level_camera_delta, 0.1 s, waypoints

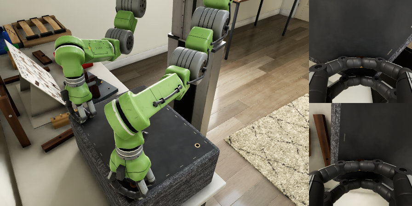R -256 557 588, -4 100 -5, 73 0 -69, 0, tips 18 -7 127, 18 4 127, -18 6 131, -18 -6 131. L -61 556 316, -3 100 -6, 91 0 -40, 0, tips 18 7 128, 18 -4 128, -18 -5 131, -18 6 131. Base. Camera 744, 0 64 77, 100 0 0

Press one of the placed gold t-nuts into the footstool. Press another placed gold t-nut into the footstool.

R500512502501500500501t500504500i500492498m500490494r500510494 L500514502501500499500t500495499i500508497m500510494r500490494 B500500500
